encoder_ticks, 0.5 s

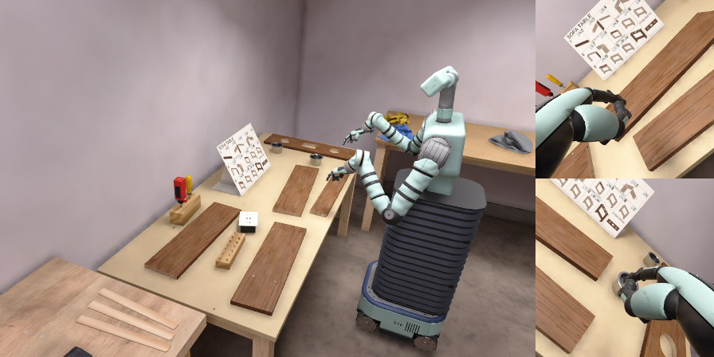R joints 16 34 9 120 71 -107 52, 468 -322 913, 2 12 -99, 100 0 2, 0, tips 28 66 79, 25 93 102, 4 34 53. L joints 21 23 -16 128 55 -119 75, 444 165 897, 2 -12 -99, -100 0 -2, 0, tips 27 -66 79, 24 -92 102, 5 -33 54. Torso joints 252. Base. Camera 156 1811 1787, 33 -82 -47, -92 -39 4
2229,2438,2148,3409,2855,825,2637,0,28,66,79,25,93,102,4,34,53,2288,2304,1870,3507,2670,697,2903,0,27,-66,79,24,-92,102,5,-33,54,252,0,0,2048

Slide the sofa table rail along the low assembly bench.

2101,2360,2205,3267,2805,1116,2339,0,27,66,80,25,92,102,4,34,54,2130,2404,1938,3360,2614,1186,2608,0,27,-66,79,25,-92,102,5,-33,54,253,0,0,2048
